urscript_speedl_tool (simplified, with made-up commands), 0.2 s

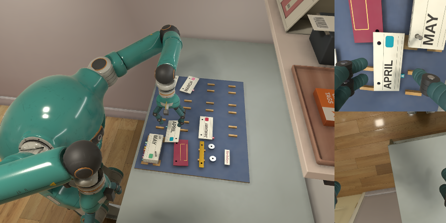R -163 681 322, 0 100 0, 27 0 96, 126, tips 0 -75 146, 12 74 147, -12 74 147. L 10 842 792, 8 100 -4, -99 9 14, 58, tips 0 38 146, 12 -37 147, -12 -37 147. Base. Camera 1754, 0 70 71, 100 0 0

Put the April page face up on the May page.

right: speedl(in_tool([0.000, 0.000, 0.000, 0.00, 0.00, 0.00]), a=5)
right: rq_move(0)
right: set_thumb([0.000, 0.000, 0.000])
right: set_index([0.000, 0.000, 0.000])
right: set_middle([0.000, 0.000, 0.000])
left: speedl(in_tool([-0.056, -0.021, 0.088, 0.12, 0.04, -0.01]), a=5)
left: rq_move(138)
left: set_thumb([0.000, 0.000, 0.000])
left: set_index([0.000, 0.000, 0.000])
left: set_middle([0.000, 0.000, 0.000])
set_base([0.000, 0.000, 0.00])
